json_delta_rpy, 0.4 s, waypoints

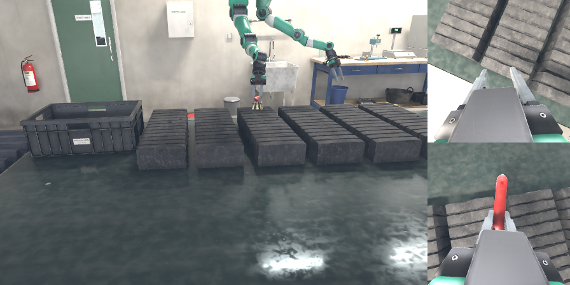R 374 -678 314, 19 -50 -85, -93 -36 0, 22. L 586 233 301, 44 -20 -88, -41 -91 0, 52. Base. Camera 1026 -2078 702, -51 78 -37, 84 54 -2

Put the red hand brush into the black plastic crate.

{"right": {"position": {"x": -0.5, "y": -1.0, "z": 1.7}, "rotation": {"roll": 0.4, "pitch": 0.2, "yaw": 0.0}, "grip": 0.00}, "left": {"position": {"x": -0.3, "y": -1.2, "z": -0.5}}, "base": {"forward": -20.6, "left": -87.6, "turn_left": -8.2}}
